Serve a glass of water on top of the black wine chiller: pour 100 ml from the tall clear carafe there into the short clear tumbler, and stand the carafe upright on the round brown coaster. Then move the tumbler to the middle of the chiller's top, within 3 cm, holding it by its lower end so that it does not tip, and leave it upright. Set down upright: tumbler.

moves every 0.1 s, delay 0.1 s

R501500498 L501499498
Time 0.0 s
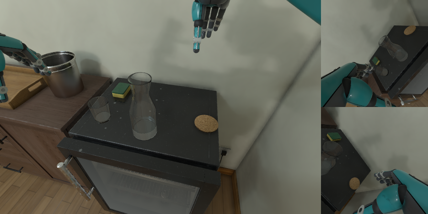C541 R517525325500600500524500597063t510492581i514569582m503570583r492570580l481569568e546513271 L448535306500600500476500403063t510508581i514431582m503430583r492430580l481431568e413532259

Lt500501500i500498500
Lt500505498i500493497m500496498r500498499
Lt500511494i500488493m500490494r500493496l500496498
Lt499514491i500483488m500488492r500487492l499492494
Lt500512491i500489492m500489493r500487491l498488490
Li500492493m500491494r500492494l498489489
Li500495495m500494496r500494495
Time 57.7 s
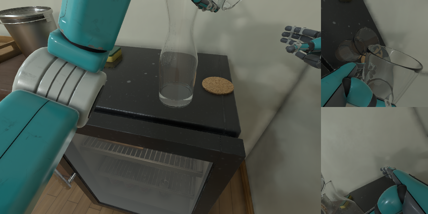C541 R555524323412499548548500588063t510475570i514588570m502588571r492588568l479583554e586544241 L524502325595500532518416448063t510506582i513427580m502429583r492431581l482436570e469530291

L498498498
Lt499472501m501517500
hold
hold
hold
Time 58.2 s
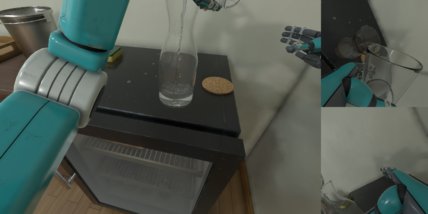C541 R555524323412499548548500588063t510475570i514588570m502588571r492588568l479583554e586544241 L524501325595498532515414450063t510506581i513427580m502429583r492431581l482436570e470530291

L499499499501500501500
L499500499506500505500
L498502498510500509500
L498501498512500510500t498472501
L499500498512500510500
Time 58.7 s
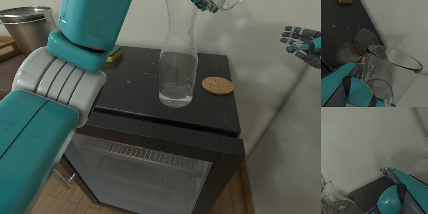C541 R555524323412499548548500588063t510475570i514588570m502588571r492588568l479583554e586544241 L524502325595504532523422442063t509506581i513427580m502429583r492431581l482436570e469529291

L500500497511500509500
L499500497509500508500
L499500498507500507500
L498500499505500505500t501472502
L498500499503500502500
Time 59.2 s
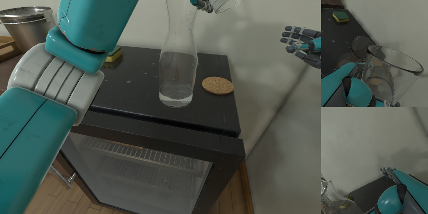C541 R555524323412499548548500588063t510475570i514588570m502588571r492588568l479583554e586544241 L525503325593513534534437430063t507507581i513427580m502429583r492431581l482436570e469529291

hold
hold
L499498498500500500500t502472502
hold
hold
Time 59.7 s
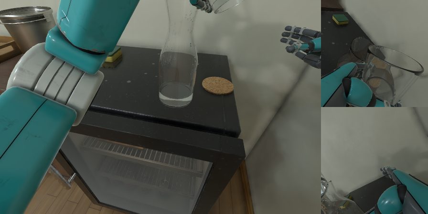C541 R555524323412499548548500588063t510475570i514588570m502588571r492588568l479583554e586544241 L525503325593513534535439429063t508507581i513427580m502429583r492431581l482436570e468529291

hold
hold
L496498498501500500500
L493495498502500501500t503472502
L490491497502500502500
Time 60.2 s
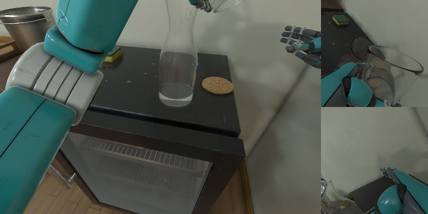C541 R555524323412499548548500588063t510475570i514588570m502588571r492588568l479583554e586544241 L524503325593513534535439429063t508507581i513427580m502429583r492431581l482436570e468528291

L486488497503500503500
L479485497505500504500
L472483499506500505500
L466484501508499506500e479492498
L463488504509498508500t500472502r501507501e475495497
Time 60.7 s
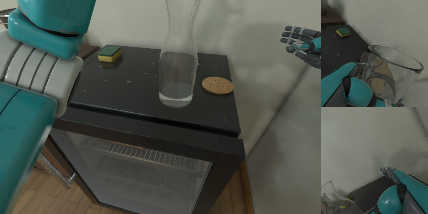C541 R555524323412499548548500588063t510475570i514588570m502588571r492588568l479583554e586544241 L515497324592517535539447425063t510507581i513427580m502430583r492431581l482436570e463525290

L460494508509497509500
L459500512509496509500
L460508515509495509500
L462515517509495509500
L465521519509495509500
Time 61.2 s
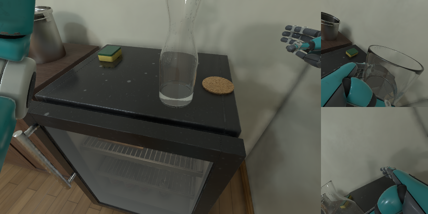C541 R555523323412499548548500588063t510475570i514588570m502588571r492588568l479583554e587544241 L493496331585526546552469420063t509507581i513427581m502430583r491431581l482436570e449526289

L469526520508495509500
L473530520507495508500
L477533520507495507500
L481535519506495507500
R498499499 L484537519505495506500e488519491
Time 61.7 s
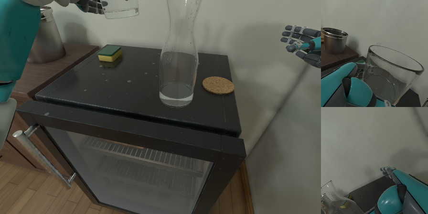C541 R555523323412500548548500588063t510475570i514588570m502588571r492588568l479583554e587544241 L477513343576531557563490423063t509507581i513428581m502430583r491431581l482436570e437538285

R496499500 L487539518504496505500
R492500502500499500500 L489539517502496504500
R485500505500498500500 L491538516501496502500
R479500508500497500500 L494536514501497501500
R474500510500496500500 L497534512501497500500
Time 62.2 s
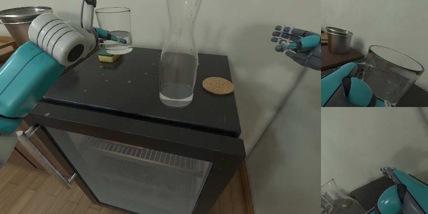C541 R548522326411500546546500589063t510475570i514588570m502588571r492588568l479583554e583542244 L469533354569534564568498427063t508507581i513428581m502430583r491431581l482436570e430547281

R471500512500496500500 L498531510500497500500
R469500513500495500500 L499528508500498500500
R470500512500495500500 L501526507500498500500
R473500510500496500500 L501521506
R476499508500497500500 L501516504500499500500
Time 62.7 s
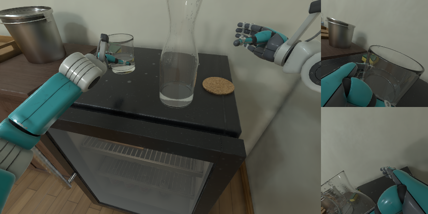C541 R533522333408500539539500592063t510475570i514588570m502588571r492588568l479583554e576543254 L469549360566534567571498430063t508508581i513428581m502430583r491431581l482436570e433555280

R483499505500498500500 L501511502e505503502
R490500502 L501506500500499500500e504501503
R495500500 L501501499e504500502
L501499498e504500502
R500499497 Le503500502
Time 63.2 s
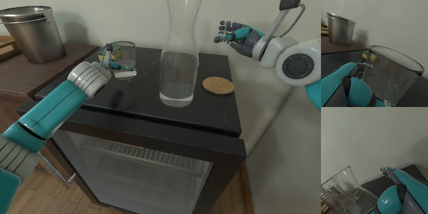C541 R528524336407500536536500593063t510475570i514588570m502588571r492588568l479583554e573544260 L471556361565534568572498431063t508508581i513428581m502430583r491431581l482436570e436558279

hold
R499499497t500502502i500497502m500497503r500497502l501498502
R495499499t500506504i500495503m500497501
R490499501t500501502i500495504m500495504r500496503l501497504
R482500504t500502502m500496503r500496503 L500499498
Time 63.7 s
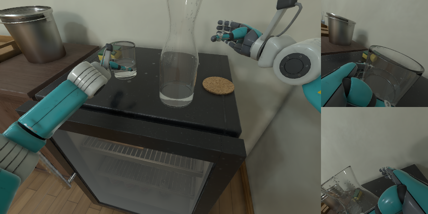C541 R527524337407500536536500593063t510478572i514584573m503585572r492585570l480581556e573544260 L471556361565534568573498431063t508508581i513428581m502430583r491431581l482436570e436558279

R476500507t500501501i500495503m500496503r500495504l501497503
R474499507t500502501i500495503m500495503r500495503l501496504
R476499506t500504503i500494503m500495503r500495503l501496504
R481500505i500496502m500496503r500495503l500496504
R485500503t500503502i500498502m500497503
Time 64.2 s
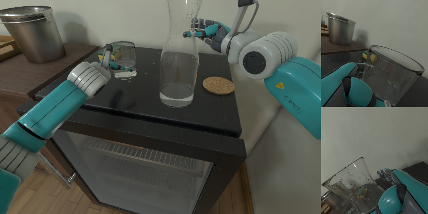C541 R515524341407500536536500593063t510482575i514576578m503578578r492578575l482576562e564543266 L471556361565534568573498431063t508508581i513428581m502430583r491431581l482436570e436558279

R490499500t500503502i500499501m500498502
R494499499t500503502
R497499498t500508503i500495502m500496501
Rt500500499i500501500m500499500
Rt500500499i500501500
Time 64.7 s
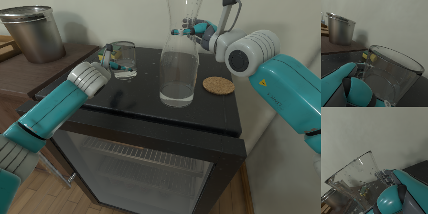C541 R511524343407500536536500593063t510488579i514573580m503574580r492575577l481574564e560543268 L471556361565534568573498431063t508508581i513428581m502430583r491431581l482436570e437558279

R500500496t500501501i500497502m500496502r500496503l500494504
Rt500502502i500494503l500492505
Ri500493503m500496502r500495502
Rt500502501i500495502m500496501r500494501l500501500 Lt503472502
Rt500506502i500496500m500496500r500495500
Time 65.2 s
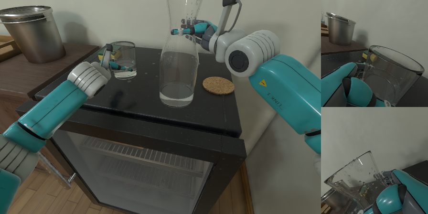C541 R511524343407500536536500593063t510489580i514569582m503570582r492571580l482568568e560543268 L471556361565534568573498431063t508508581i513428581m502430583r491431581l482436570e436558279

Ri500495500m500494500r500494500
Ri500496499m500495500r500494500
Rt500502501i500495500m500494500r500494500
Rt500507500i500494500m500495500r500494500
Rt500502500i500493500m500495500r500499500 Lt500472502m500517501
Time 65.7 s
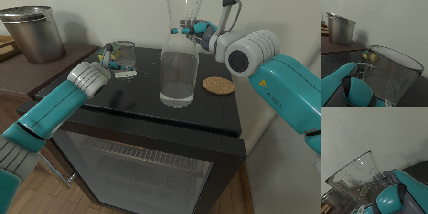C541 R511524343407500536536500593057t510494582i514560583m503561582r492563580l481571566e560543268 L471556361565534568573498431063t510507581i513428581m502430583r491432581l482436570e436558279

Ri500494500m500495500
Rt500502500i500499500m500500501
Rt500523501i500492500m500497500r500497501l500499501
Rt502540494i500482498m500492499r500494501l500498501
R500499496t504548485i500474494m500486497r500492500l500496502
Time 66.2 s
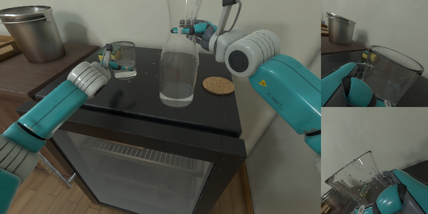C541 R511524343407500536536500593049t510499582i514558583m503559583r492563580l481571566e560543268 L471556361565534568573498431063t509507581i513428581m502430583r491432581l482436570e436558279

R500497497t504546486i499473494m500486497
R500493497t504544486m500485497r500491500l500498501
R500487496t504543486i500472493r500490500
R500482495
R500484495
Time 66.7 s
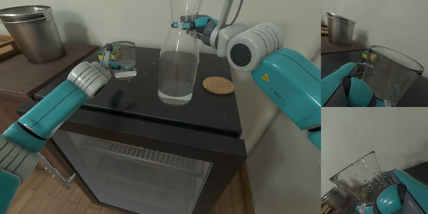C541 R511521343407500536536500593046t509503582i513558582m502559583r491563580l481569567e560541268 L471556361565534568573498431063t509507581i513428581m502430583r491432581l482436570e436558279

R500488496
hold
R499497496
hold
Lt500471502m502517500r501507502
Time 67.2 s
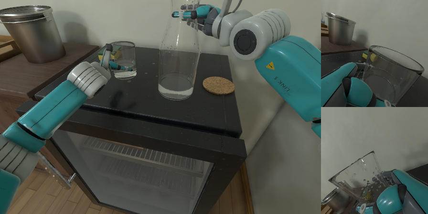C541 R510517343407500536536500593046t509502582i513558582m502558583r491563580l482569567e559538269 L471556361565534568573498431063t509507581i513428581m502430583r491432581l482436570e436558279

R501499496l499500500
R505499498500501500500
R509499500500504500500
R516498503500508500500
R523498506500512499500
